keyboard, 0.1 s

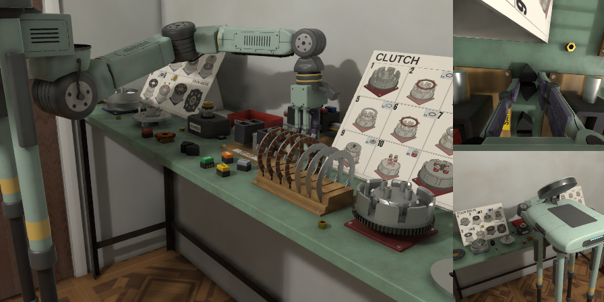R 215 320 1056, 6 100 -8, -76 0 -64, 33. Base. Camera 356, 0 31 95, 100 -1 0

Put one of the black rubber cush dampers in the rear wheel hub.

> r17 x33
